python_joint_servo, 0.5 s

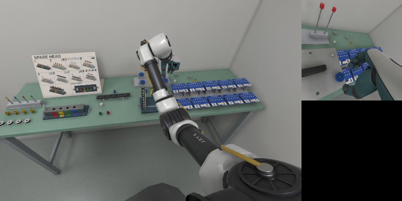R joints 49 12 75 -24 -103 49, 577 -414 286, 0 0 -100, 41 -91 0, 42, tips 15 18 125, 24 75 126, 6 76 125, -10 40 66, -22 39 60. Torso joints 413. Base. Head -28 45. Camera 68 -42 713, 62 -33 -71, -47 -88 0
arm.servo_j([0.855, 0.208, 1.316, -0.412, -1.790, 0.849])
arm.gripper.move(0.042)
arm.move_thumb(0.015, 0.018, 0.125)
arm.move_index(0.024, 0.075, 0.126)
arm.move_middle(0.006, 0.076, 0.125)
arm.move_ring(-0.010, 0.040, 0.066)
arm.move_little(-0.022, 0.039, 0.060)
torso.move(0.413)
base.move(0.000, 0.000, 0.000)
head.move(-0.487, 0.786)

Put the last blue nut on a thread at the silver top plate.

arm.servo_j([0.728, 0.352, 1.609, -0.081, -1.803, 0.545])
arm.move_thumb(0.015, 0.019, 0.125)
arm.move_index(0.024, 0.076, 0.126)
arm.move_little(-0.021, 0.039, 0.060)
